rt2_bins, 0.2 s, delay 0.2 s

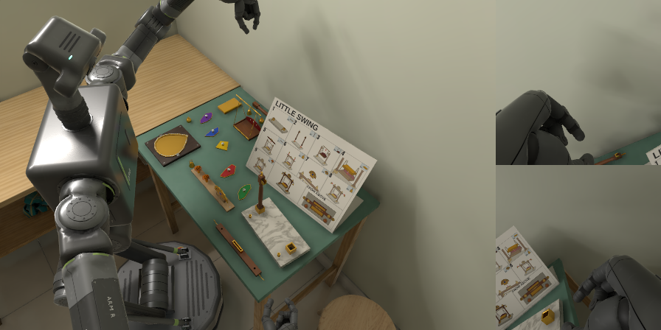R 422 -341 148, 11 94 -31, 99 -11 2, 15, tips 15 26 124, 15 68 125, 7 44 74, -10 40 66, -22 39 60. L 450 412 495, 19 -21 -96, -84 -55 -5, 8, tips 15 -30 123, 16 -62 124, 6 -43 73, -10 -40 65, -21 -39 59. Base. Camera 297 -648 1110, 9 63 -77, 99 -13 0

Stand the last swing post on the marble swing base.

0 128 128 128 128 128 128 214 128 128 128 128 128 128 128 128 128 128 128 128 128 128 128 140 141 94 137 136 127 218 128 128 128 128 128 128 128 128 128 128 128 128 128 128 128 128 128 128
